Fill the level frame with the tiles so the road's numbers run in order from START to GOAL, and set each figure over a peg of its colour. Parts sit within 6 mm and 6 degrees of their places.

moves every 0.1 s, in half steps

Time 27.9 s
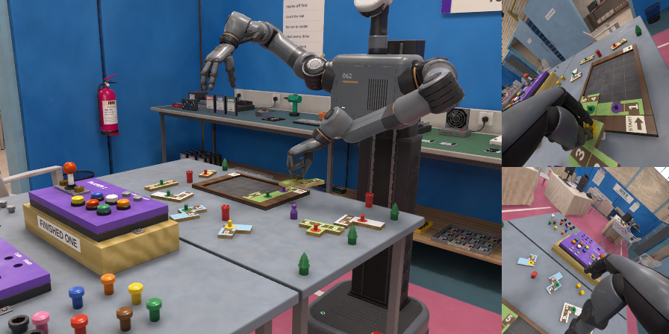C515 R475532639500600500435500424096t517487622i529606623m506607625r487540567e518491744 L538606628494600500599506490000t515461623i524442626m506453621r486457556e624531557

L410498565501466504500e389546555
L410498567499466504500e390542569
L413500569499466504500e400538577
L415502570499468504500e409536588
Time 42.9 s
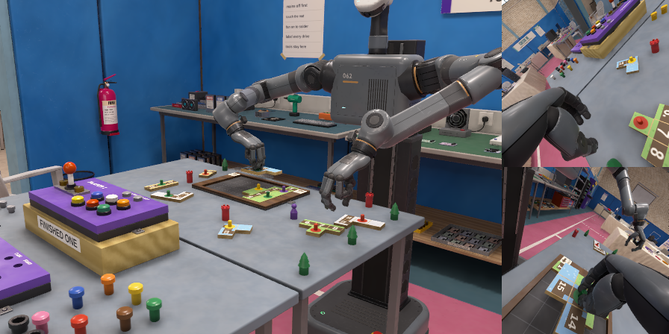C515 R506606657515599502574490434000t516539623i524558626m506546621r486543556e513547749 L556600537500600500587500550035t517479623i526427625m506428625r487460566e660515555

R528536525502478498500
R515534513502488500500
R505522505
hold
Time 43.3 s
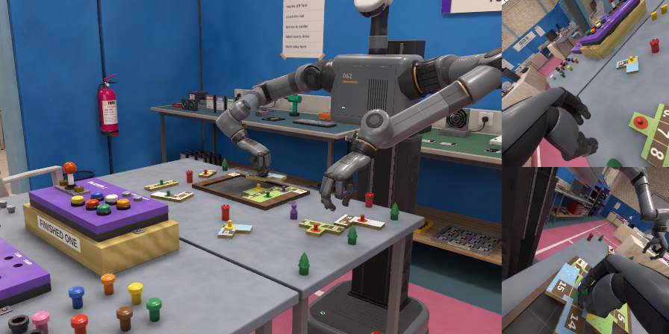C515 R510612661515599504581490443000t516539623i524558626m506546621r486543556e514549749 L556600537500600500587500550035t517479623i526427625m506428625r487460566e660515555

hold
hold
R500500498502504498500t507522491i498479491
R502502498503508497500
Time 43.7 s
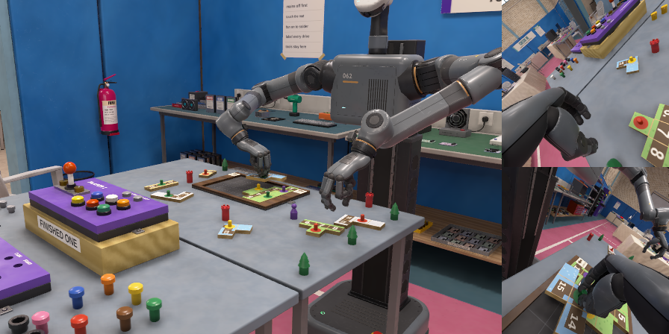C515 R510613660515599505581490441000t516539623i524558626m506546621r486543556e514550749 L556600537500600500587500550035t517479623i526427625m506428625r487460566e660515555

R503506497505510497500e498494500
R505508497505512495500
R503508497505514495500
R506510499505514495500
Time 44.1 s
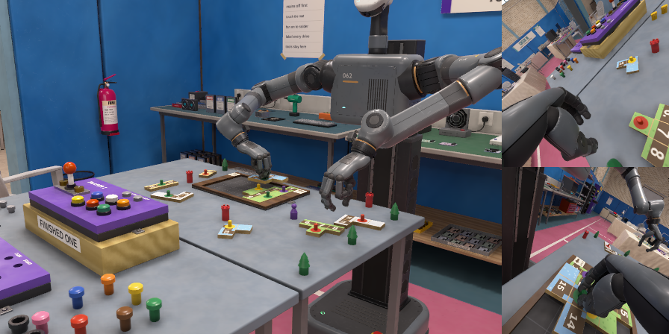C515 R511614660519598507575490434000t516539623i524558626m506546621r486543556e514549749 L556600537500600500587500550035t517479623i526427625m506428625r487460566e660515555

R505512497505512495500
R503514497505512495500
R502516498503508497500
R502516500
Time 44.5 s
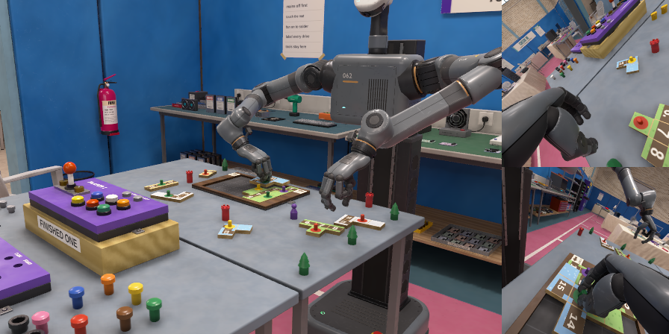C515 R512618659523597509569490428000t516539623i524558626m506546621r486543556e515551749 L556600537500600500587500550035t517479623i526427625m506428625r487460566e660515555

R500512498500502500500
R498508498
R500508500497500503500
R502508502493500508500
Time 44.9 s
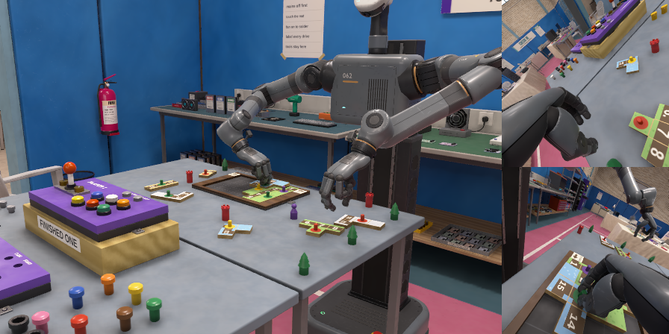C515 R512620659522597507568490427000t516539623i524558626m506546621r486543556e515552749 L556600537500600500587500550035t517479623i526427625m506428625r487460566e660515555

R503504503493500508500
R503500503493500508500
R504500501
R504502499t505517494i499484494m500496498
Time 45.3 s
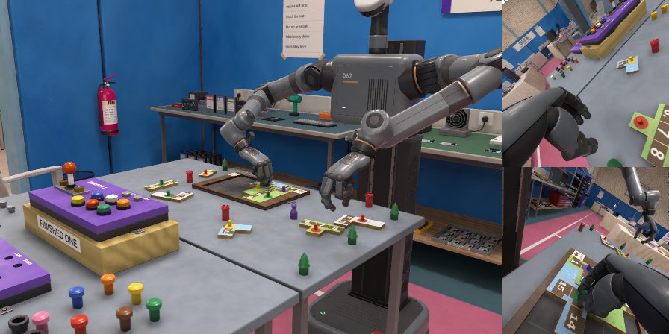C515 R512621659517598503569490428000t516539623i524558626m506546621r486543556e517551751 L556600537500600500587500550035t517479623i526427625m506428625r487460566e660515555

Rt502506498i499494498m500499499
R502502500t500499500i500501500m500501500
Rt500499500i500501500m500502500
Rt500498500i500502500m500502500
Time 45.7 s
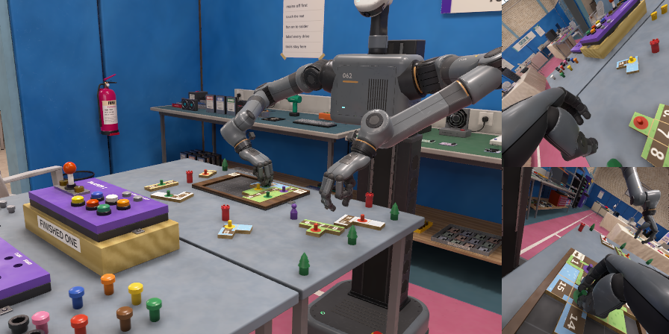C515 R513621659517598503569490428000t516537623i525560626m506548621r486543556e517551751 L556600537500600500587500550035t517479623i526427625m506428625r487460566e660515555

Rt500498500i500502500m500503500
Rt500494500i500505499m500508501r500499502
Rt501492500i500503499m500512502r500499505
Rt501492500i500501499m500514503r500499505
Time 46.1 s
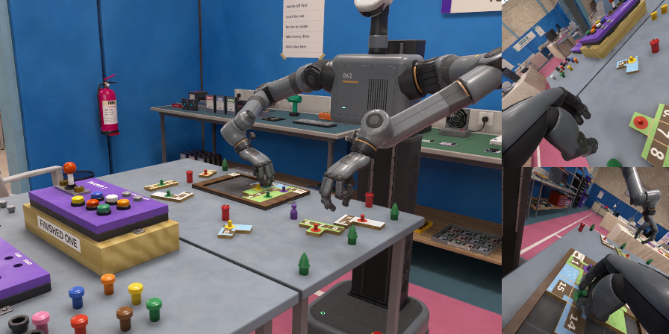C515 R513621659517598503569490428012t517532623i525564625m506557622r487542560e517551751 L556600537500600500587500550035t517479623i526427625m506428625r487460566e660515555

Rt501493501m500508503r500499505
R500492500t501492501i500501500m500505502r500499505
R498472500t500493501r500499504
R488456503500504500500t500499500r500499503
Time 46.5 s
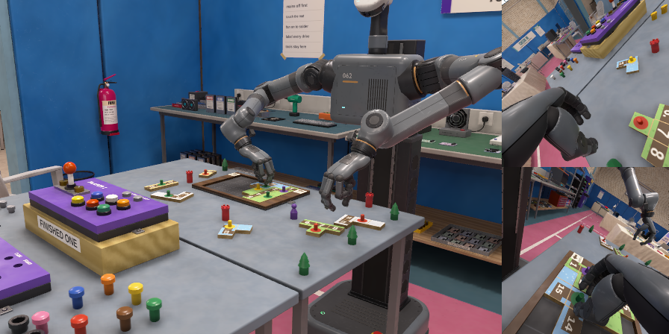C515 R512617659517598503568490428023t517524624i525564625m506564625r487541565e517550751 L556600537500600500587500550035t517479623i526427625m506428625r487460566e660515555

R471448506498512500500t499504500
R449456509498522502500
R425476513500530502500e507484513
R413494513500536502500e506492509
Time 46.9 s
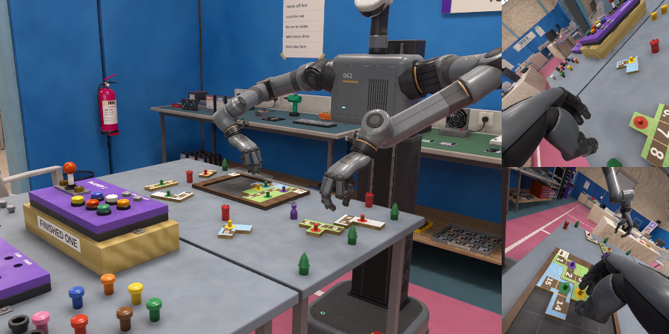C515 R499609661516599499554491416019t517529624i525565625m506564625r487540566e518546754 L556600537500600500587500550035t517479623i526427625m506428625r487460566e660515555

R410500512499538504500e505498505
R410500512499538504500e505500505
R410500512501538504500
R411500514501538506500
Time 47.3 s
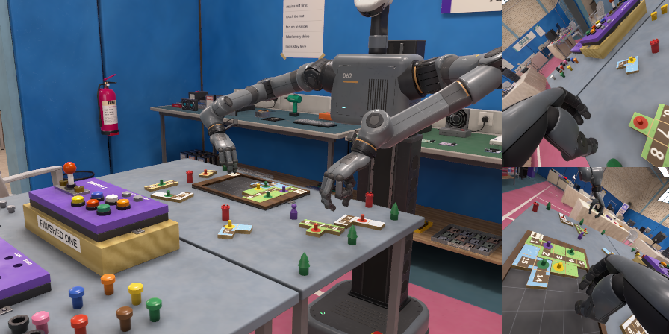C515 R482609663513599495531491405019t517529624i525565625m506564625r487540566e519546755 L556600537500600500587500550035t517479623i526427625m506428625r487460566e660515555

R411500514501538506500
R412500511501538504500
R412502509501536504500e485494489
R412502511501536506500
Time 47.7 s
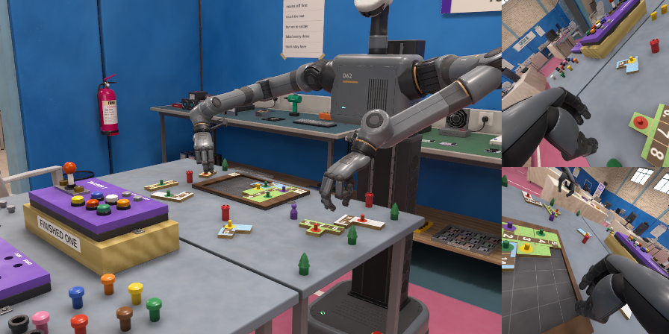C515 R459609666507599493500493400019t517529624i525565625m506564625r487540566e517546753 L556600537500600500587500550035t517479623i526427625m506428625r487460566e660515555

R412500511503538505500
R412500509503538505500
R412500509503538505500
R412502509503538503500
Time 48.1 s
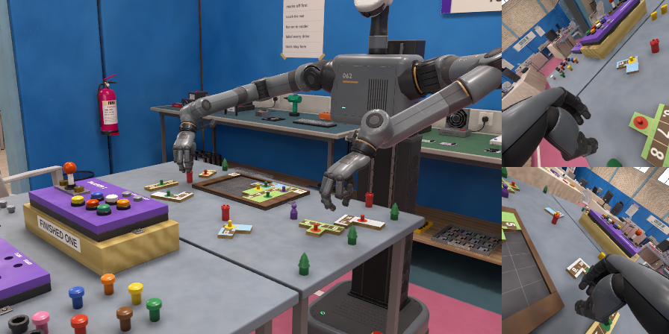C515 R439609668502600493472494404019t516529624i525565625m506564625r487540566e512545749 L556600537500600500587500550035t517479623i526427625m506428625r487460566e660515555

R412504509503536503500
R414508509503536505500
R416514508503536505500
R429522505503530503500
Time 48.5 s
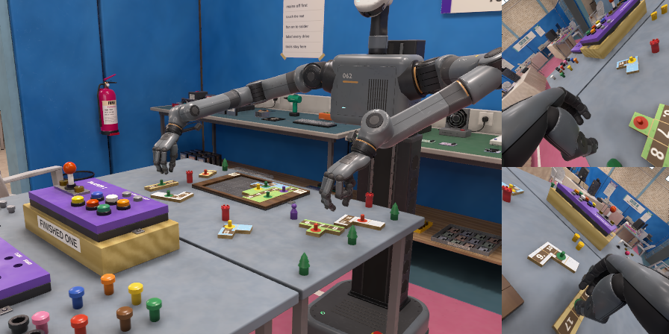C515 R420611670498600495447495415019t516529624i525565625m506564625r487540566e507548741 L556600537500600500587500550035t517479623i526427625m506428625r487460566e660515555

R455526502502520502500
R478524501502510502500
hold
hold
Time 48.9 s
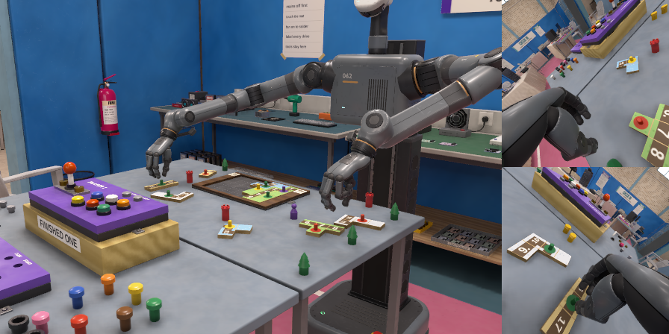C515 R415615671497600496442495419019t516529624i525565625m506564625r487540566e505551737 L556600537500600500587500550035t517479623i526427625m506428625r487460566e660515555

hold
hold
R498516498
R496530499t500502500i500496500m500497500
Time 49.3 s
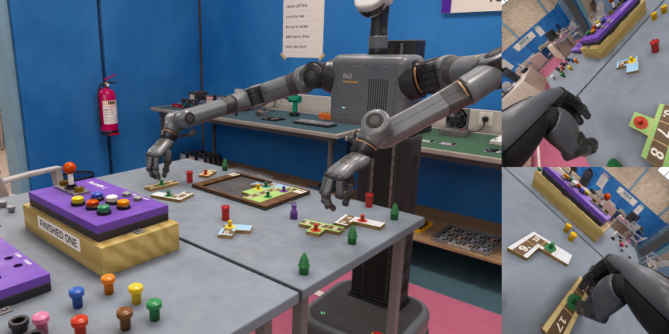C515 R415617671497600496442496419019t516529624i525565625m506564625r487540566e505551736 L556600537500600500587500550035t517479623i526427625m506428625r487460566e660515555

R498530498t500505500i499494500m500495500
R500520498i499494500m500495500
R502512500t500505500i499494500m500494500
Rt500504500i499494500m500494500
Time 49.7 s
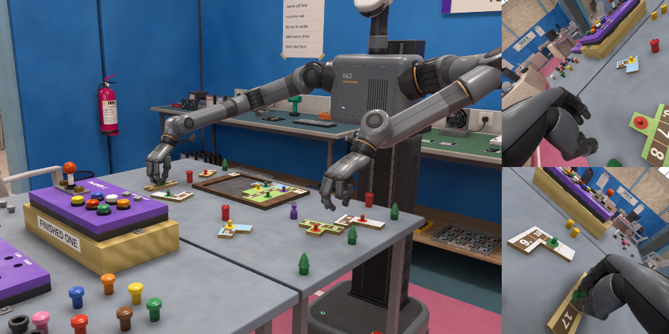C515 R415621671497600496442495419009t517534624i525558625m506559625r487540566e505554734 L556600537500600500587500550035t517479623i526427625m506428625r487460566e660515555

Rt500504500i499493500m500494500
Rt500499500i500499499m500494500
Rt502510497i499493497m500496498r500500499
Rt503521492i499488495m500493495r500500497
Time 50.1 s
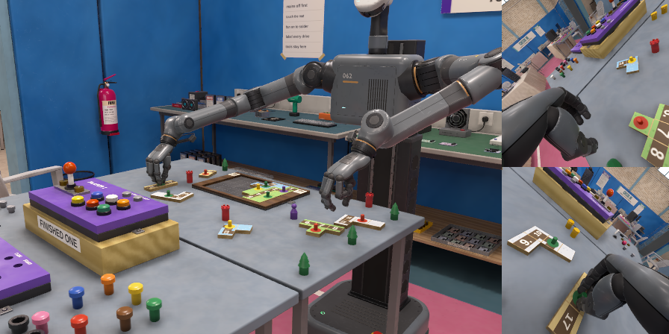C515 R415621671497600496442495419003t516534624i524556625m506552625r487540566e505554734 L556600537500600500587500550035t517479623i526427625m506428625r487460566e660515555

R500496500t504528488i499485494m500491493
R500478500i499484493m500493495r500500497
R504458501t505523490i498481492m500496498r500500497
R519436504500492500500i498479491m500498500e503458530
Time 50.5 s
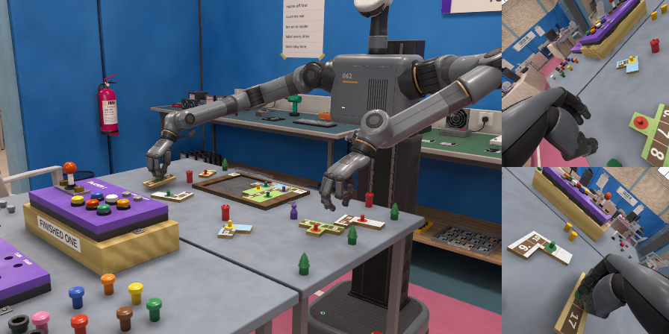C515 R416615671497600496442495418000t515540622i524557626m506547620r487540562e505552736 L556600537500600500587500550035t517479623i526427625m506428625r487460566e660515555

R536424506498482500500r500500497e509448541
R555440508498472498500r500500497
R570470511498466498500t505521491i498480491m500495497
R576490512498464498500r500501498
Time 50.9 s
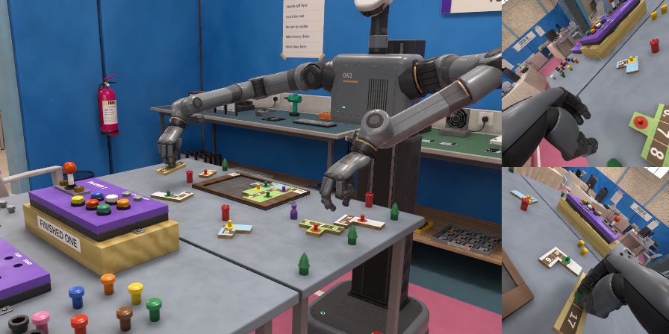C515 R429605672498600495461495408000t516540622i524557626m506546621r487540559e509543745 L556600537500600500587500550035t517479623i526427625m506428625r487460566e660515555

R576498512497462497500
R576498510497462497500
R578498509497462497500m500496498r500501499
R578498509497462497500
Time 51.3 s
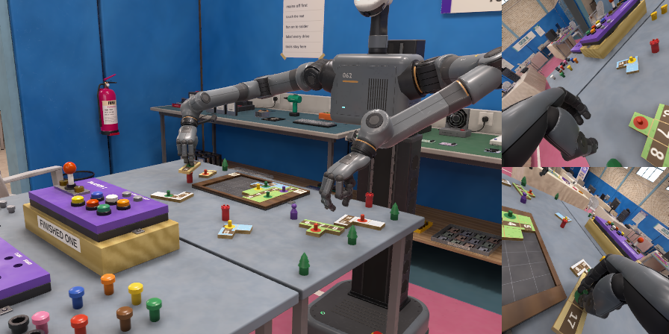C515 R446605674502600494488494401000t516540622i524557626m506546621r487542557e515543752 L556600537500600500587500550035t517479623i526427625m506428625r487460566e660515555

R578498509497462497500
R578500509500462498500e523500521
R576500510500462498500e523500520
R576498510499464496500e520500516
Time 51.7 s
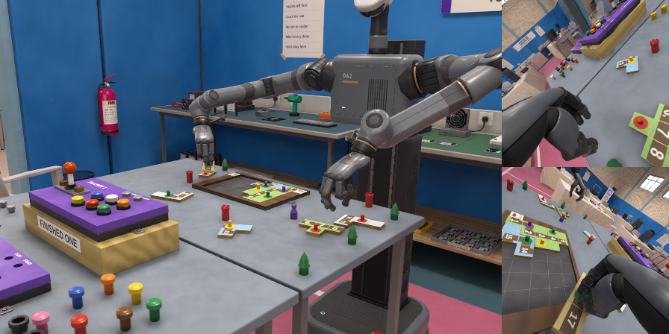C515 R462605676505600494516493402000t516540622i524557626m506546621r487542557e520544757 L556600537500600500587500550035t517479623i526427625m506428625r487460566e660515555

R578500509499464496500e520498516
R578500509499462496500
R576498510499462496500
R577500507499462496500
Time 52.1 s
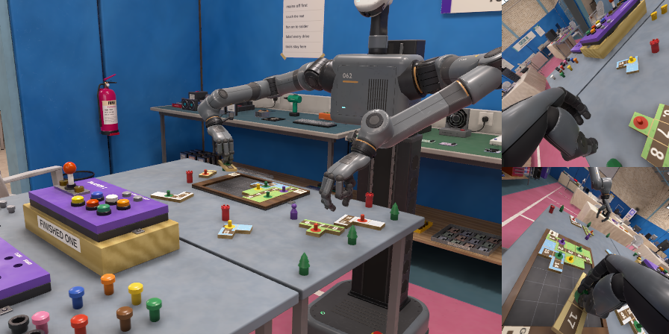C515 R480605678508600495543492410000t516540622i524557626m506546621r487542557e525544760 L556600537500600500587500550035t517479623i526427625m506428625r487460566e660515555

R575500508499462496500
R575504508501464496500
R575508508502464498500e508492507
R573520506502464498500e505494505
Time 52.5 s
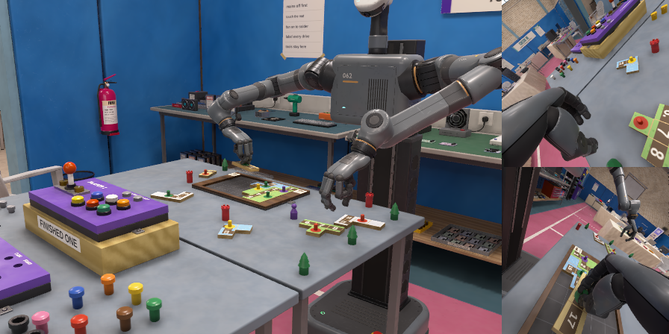C515 R496606680511599499566492425000t516540622i524557626m506546621r487542557e528543762 L556600537500600500587500550035t517479623i526427625m506428625r487460566e660515555

R567532506499468496500e502500502
R544536505500480498500e497502497
R521532502500490500500
R506518501
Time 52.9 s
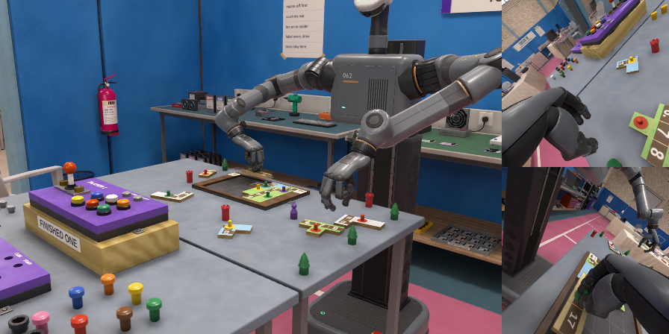C515 R505613681512599500575491435000t516540622i524557626m506546621r487542557e528543762 L556600537500600500587500550035t517479623i526427625m506428625r487460566e660515555

R502506500
Rt505521492i498479491r500501499
hold
R500500500502500498500
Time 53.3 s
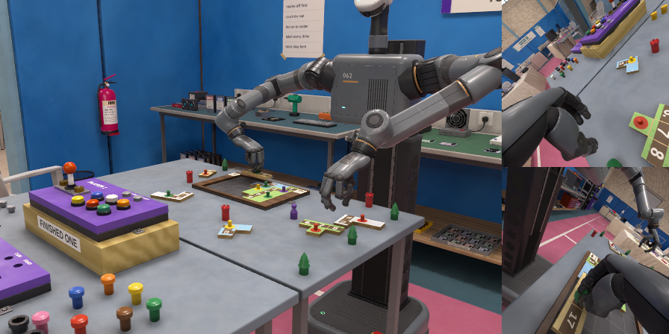C515 R505614681512599500575491435000t516540623i524557626m506546621r486543556e528544762 L556600537500600500587500550035t517479623i526427625m506428625r487460566e660515555

R500500500503498495500
R498502500505498493500
R498504498508498492500
R498506498510496490500
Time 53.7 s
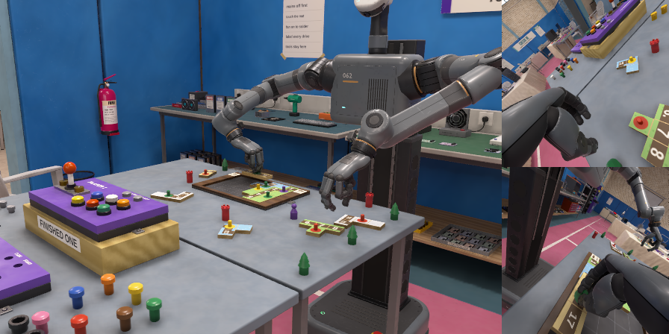C515 R505615681518598506576490436000t516540623i524557626m506546621r486543556e525544760 L556600537500600500587500550035t517479623i526427625m506428625r487460566e660515555

R498508498508496490500
R498508498508496492500
R500510498505498495500
R500512498502498498500
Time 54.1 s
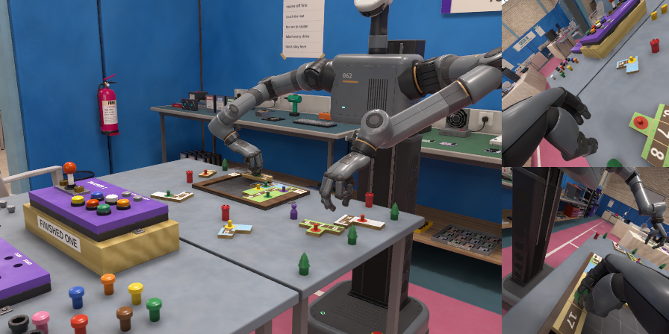C515 R504617681523597511577489437000t516540623i524557626m506546621r486543556e520545757 L556600537500600500587500550035t517479623i526427625m506428625r487460566e660515555

R500512498
R498508498
R498506500497502503500
R502508502495502505500
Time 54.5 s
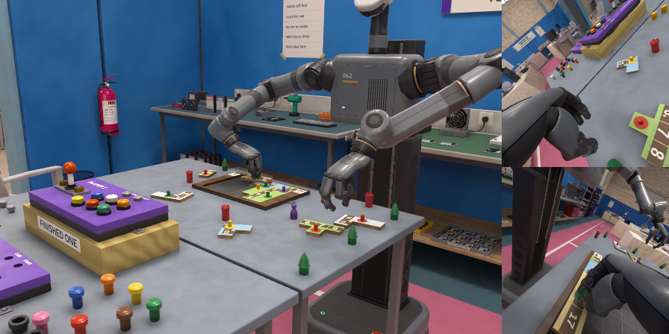C515 R504619681522597509577489437000t516540623i524557626m506546621r486543556e520546756 L556600537500600500587500550035t517479623i526427625m506428625r487460566e660515555

R505508503493500508500
R503506503493500508500
R505504503495500505500
R504504501t504516494i499483493m500497498
